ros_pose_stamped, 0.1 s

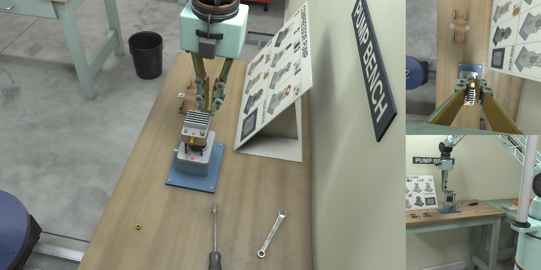R 932 216 187, -1 0 -100, 100 -5 -1, 10. Base. Camera 1027 -374 725, -12 67 -74, 98 20 2
pose: {position: {x: 0.9324, y: 0.2164, z: 0.1867}, orientation: {x: -0.725, y: -0.688, z: 0.003, w: 0.002}}
gripper: {position: 0.0105}
base: {forward: 0.0000, left: 0.0000, turn_left: 0.000}

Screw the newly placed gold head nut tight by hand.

pose: {position: {x: 0.9353, y: 0.2152, z: 0.1867}, orientation: {x: -0.831, y: -0.556, z: -0.001, w: -0.001}}
gripper: {position: 0.0078}
